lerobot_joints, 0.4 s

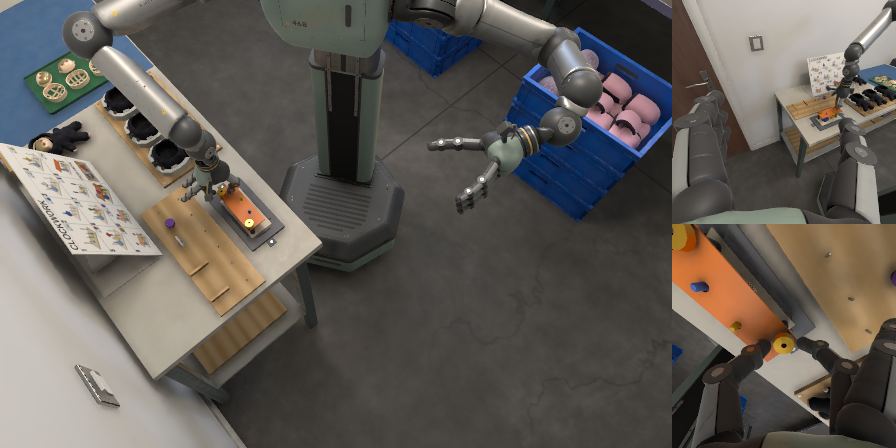R joints 88 47 -124 115 -58 -15 -136, 404 -245 885, 0 0 -100, 34 -94 0, 29, tips 0 -24 145, 23 102 129, 0 23 147, -23 100 131. L joints -30 59 57 121 -62 39 146, 438 344 1270, 52 -82 -25, -86 -51 -10, 126, tips 0 76 145, 23 -74 147, 0 -74 147, -23 -74 147. Torso joints 855. Base. Camera 1008 266 2175, -41 -12 -91, -24 97 -1
{"right_j1.pos": 88.2, "right_j2.pos": 47.3, "right_j3.pos": -123.6, "right_j4.pos": 115.2, "right_j5.pos": -58.1, "right_j6.pos": -15.2, "right_j7.pos": -136.0, "right_grip.pos": 23, "right_thumb_x.pos": 0.0, "right_thumb_y.pos": -24.5, "right_thumb_z.pos": 145.1, "right_index_x.pos": 23.0, "right_index_y.pos": 102.4, "right_index_z.pos": 129.4, "right_middle_x.pos": 0.0, "right_middle_y.pos": 22.6, "right_middle_z.pos": 146.5, "right_ring_x.pos": -23.0, "right_ring_y.pos": 100.4, "right_ring_z.pos": 131.2, "left_j1.pos": -30.4, "left_j2.pos": 58.9, "left_j3.pos": 57.1, "left_j4.pos": 121.2, "left_j5.pos": -62.0, "left_j6.pos": 38.8, "left_j7.pos": 145.6, "left_grip.pos": 100, "left_thumb_x.pos": 0.0, "left_thumb_y.pos": 75.7, "left_thumb_z.pos": 144.9, "left_index_x.pos": 23.0, "left_index_y.pos": -74.1, "left_index_z.pos": 146.5, "left_middle_x.pos": 0.0, "left_middle_y.pos": -74.1, "left_middle_z.pos": 146.5, "left_ring_x.pos": -23.0, "left_ring_y.pos": -74.1, "left_ring_z.pos": 146.5, "t1.pos": 854.9, "forward.pos": 0.0, "left.pos": 0.0, "turn_left.pos": 0.0}

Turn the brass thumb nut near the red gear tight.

{"right_j1.pos": 90.9, "right_j2.pos": 46.0, "right_j3.pos": -127.8, "right_j4.pos": 115.6, "right_j5.pos": -55.3, "right_j6.pos": -14.6, "right_j7.pos": -169.5, "right_grip.pos": 16, "right_thumb_x.pos": 0.0, "right_thumb_y.pos": -19.4, "right_thumb_z.pos": 145.1, "right_index_x.pos": 23.0, "right_index_y.pos": 102.8, "right_index_z.pos": 129.2, "right_middle_x.pos": 0.0, "right_middle_y.pos": 17.6, "right_middle_z.pos": 146.5, "right_ring_x.pos": -23.0, "right_ring_y.pos": 103.1, "right_ring_z.pos": 128.6, "left_j1.pos": -30.5, "left_j2.pos": 58.8, "left_j3.pos": 57.0, "left_j4.pos": 121.2, "left_j5.pos": -62.0, "left_j6.pos": 38.7, "left_j7.pos": 145.4, "left_grip.pos": 100, "left_thumb_x.pos": 0.0, "left_thumb_y.pos": 75.8, "left_thumb_z.pos": 144.9, "left_index_x.pos": 23.0, "left_index_y.pos": -74.1, "left_index_z.pos": 146.5, "left_middle_x.pos": 0.0, "left_middle_y.pos": -74.1, "left_middle_z.pos": 146.5, "left_ring_x.pos": -23.0, "left_ring_y.pos": -74.1, "left_ring_z.pos": 146.5, "t1.pos": 856.1, "forward.pos": 0.0, "left.pos": 0.1, "turn_left.pos": 0.0}
